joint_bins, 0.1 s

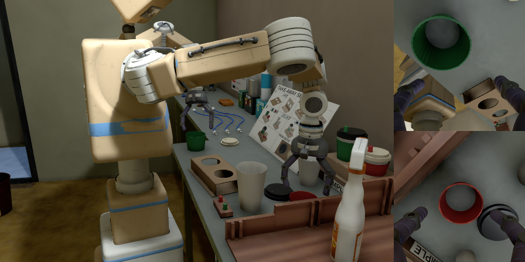R joints 110 38 -125 94 -66 13 13, 424 -331 72, 0 0 -100, -66 75 0, 87, tips 0 -53 146, 0 51 147. L joints 118 46 -125 129 -48 14 -42, 292 198 110, -9 -34 -94, 83 -55 12, 98, tips 0 57 146, 0 -57 146. Torso joints 476. Base. Camera -101 -984 487, 30 90 -30, 95 -32 -2

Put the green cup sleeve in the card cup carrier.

128 128 128 128 128 128 128 178 128 128 128 128 128 128 128 124 128 126 119 128 121 198 128 128 128 128 128 128 128 128 128 128
